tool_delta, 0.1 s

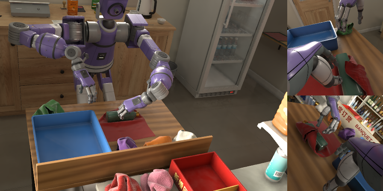R -157 814 1264, 1 100 0, 74 -1 -68, 85, tips 15 -3 124, 21 96 125, 4 97 125, -13 98 122. L 43 859 1226, -22 91 34, 88 3 48, 32, tips 15 -23 125, 22 -70 127, 4 -71 126, -14 -71 123. Base. Camera 927, 8 52 85, 99 -16 0

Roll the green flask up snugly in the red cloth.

R500500500500500500499t500501500i501501500m500500500r500500499 L500500500500501500518t500509500i500490499m500492499r502492499 B500500500
